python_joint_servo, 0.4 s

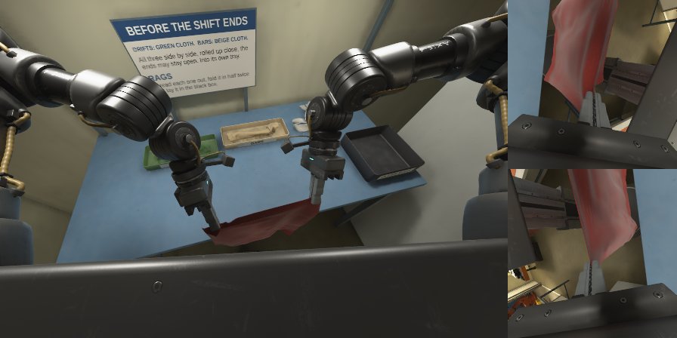R joints 107 30 -109 129 -62 42 94, 284 -170 259, -62 6 -78, 78 16 -61, 2. L joints 101 26 -101 139 -49 27 134, 232 85 257, -56 -25 -79, -78 -15 61, 2. Torso joints 838. Base. Head -3 57. Camera 119 -4 670, 54 -3 -84, -5 -100 0
right.servo_j([1.865, 0.520, -1.901, 2.249, -1.079, 0.741, 1.648])
right.gripper.move(0.002)
left.servo_j([1.757, 0.451, -1.766, 2.421, -0.847, 0.465, 2.332])
left.gripper.move(0.002)
torso.move(0.838)
base.move(0.000, 0.000, 0.000)
head.move(-0.051, 1.001)

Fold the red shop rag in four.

right.servo_j([1.872, 0.471, -1.931, 2.105, -1.134, 0.720, 1.507])
right.gripper.move(0.000)
left.servo_j([1.766, 0.508, -1.789, 2.335, -0.905, 0.461, 2.182])
left.gripper.move(0.000)
